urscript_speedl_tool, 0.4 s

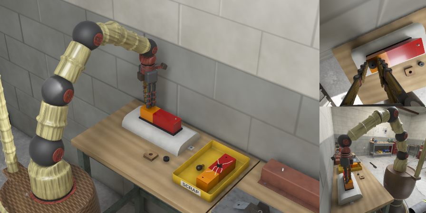R -55 1323 1931, 0 100 0, 49 0 -87, 31. Camera 1460, 0 57 82, 100 0 0

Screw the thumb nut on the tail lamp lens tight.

speedl(in_tool([-0.001, -0.001, 0.000, 0.00, 0.00, 0.00]), a=5)
rq_move(255)
